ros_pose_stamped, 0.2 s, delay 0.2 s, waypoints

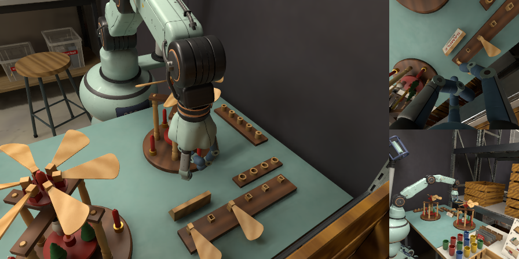R 610 -77 1000, -5 3 -100, 98 20 -4, 30, tips 0 28 103, 18 10 147, -18 10 147. Base. Camera 958 -308 1432, -65 44 -62, 53 85 4
pose: {position: {x: 0.6097, y: -0.0774, z: 0.9995}, orientation: {x: -0.633, y: -0.773, z: 0.003, w: 0.029}}
gripper: {position: 0.0302}
thumb: {thumb_x: 0.0000, thumb_y: 0.0280, thumb_z: 0.1027}
index: {index_x: 0.0179, index_y: 0.0104, index_z: 0.1466}
middle: {middle_x: -0.0177, middle_y: 0.0104, middle_z: 0.1467}
base: {forward: 0.0000, left: 0.0000, turn_left: 0.000}

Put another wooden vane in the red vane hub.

pose: {position: {x: 0.6504, y: -0.0972, z: 0.8895}, orientation: {x: -0.689, y: -0.724, z: 0.014, w: 0.017}}
gripper: {position: 0.0295}
thumb: {thumb_x: 0.0000, thumb_y: 0.0281, thumb_z: 0.1027}
index: {index_x: 0.0182, index_y: 0.0105, index_z: 0.1466}
middle: {middle_x: -0.0178, middle_y: 0.0104, middle_z: 0.1467}
base: {forward: -0.0002, left: -0.0001, turn_left: 0.000}
